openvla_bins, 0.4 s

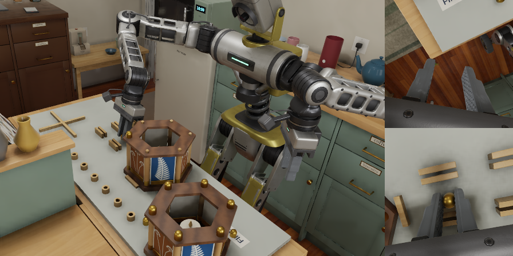R -235 22 1239, -27 90 35, -66 -44 61, 17. L 222 95 847, -9 85 52, -2 -53 85, 38. Base. Camera 735, 8 -85 -52

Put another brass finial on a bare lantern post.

143 79 86 128 128 128 18 128 128 128 128 128 128 87 128 128 128
